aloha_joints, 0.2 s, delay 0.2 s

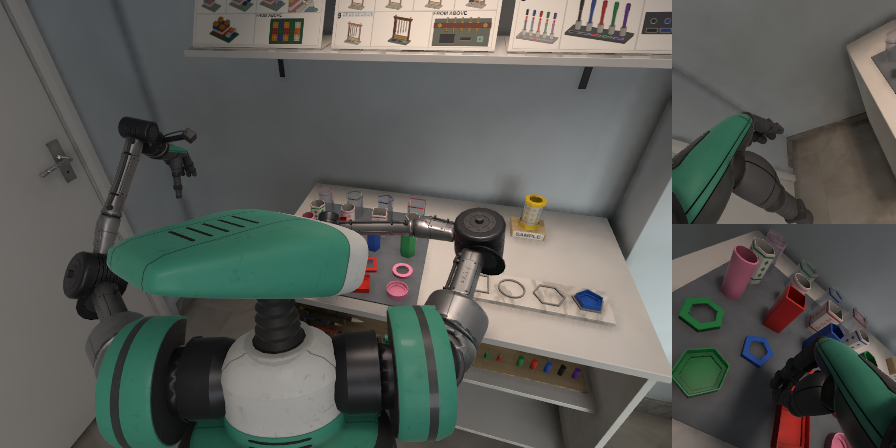R joints 121 36 -103 112 62 -85 98, 564 -85 68, 0 0 -100, 94 -33 -1, 0, tips 15 40 125, 24 51 126, 6 52 126, -10 41 66, -22 39 59. L joints 105 43 -42 73 58 -97 16, 669 328 286, 0 0 -100, -100 0 0, 96, tips 15 12 123, 21 -106 124, 4 -106 125, -13 -107 122, -28 -104 102. Torso joints 116. Base. Camera -237 -103 784, 81 2 -59, -1 -100 -5
[1.837, 0.756, -0.739, 1.273, 1.017, -1.701, 0.272, 1.00, 0.015, 0.012, 0.123, 0.021, -0.106, 0.124, 0.004, -0.106, 0.125, -0.013, -0.107, 0.122, -0.028, -0.104, 0.102, 2.118, 0.630, -1.797, 1.958, 1.074, -1.485, 1.710, 0.00, 0.015, 0.040, 0.125, 0.024, 0.051, 0.126, 0.006, 0.052, 0.126, -0.010, 0.041, 0.066, -0.022, 0.039, 0.059, 0.116, 0.000, 0.000, 0.000]

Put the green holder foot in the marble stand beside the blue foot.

[1.834, 0.757, -0.740, 1.276, 1.017, -1.699, 0.273, 1.00, 0.015, 0.012, 0.123, 0.021, -0.106, 0.124, 0.004, -0.106, 0.125, -0.013, -0.107, 0.122, -0.028, -0.104, 0.102, 2.093, 0.362, -1.763, 1.734, 1.140, -1.621, 1.892, 0.17, 0.015, 0.023, 0.126, 0.027, 0.070, 0.128, 0.007, 0.072, 0.128, -0.011, 0.041, 0.065, -0.021, 0.039, 0.059, 0.117, 0.000, 0.000, 0.000]
